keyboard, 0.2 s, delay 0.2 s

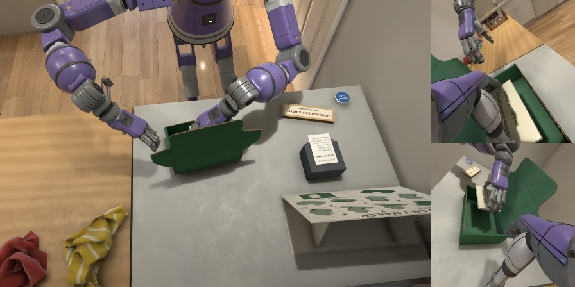R -250 878 474, -2 100 0, 94 2 -33, 96, tips 15 -12 123, 21 106 124, 4 106 125, -12 107 121. L -27 923 522, 0 100 1, 95 -1 31, 96, tips 15 25 117, 21 -115 120, 4 -115 121, -13 -115 117. Base. Camera 1030, -1 89 46, 100 1 0

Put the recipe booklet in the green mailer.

L> a1 index 1 -1 -1 middle 0 -1 0 ring 0 1 1
